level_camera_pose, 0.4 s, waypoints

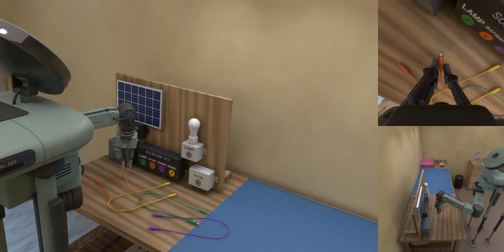R -226 727 1400, 0 100 9, 100 0 0, 11. Base. Camera 809, 2 36 93, 100 -6 0
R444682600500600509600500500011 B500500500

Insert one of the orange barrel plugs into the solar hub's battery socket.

R458686601505599509585500448000
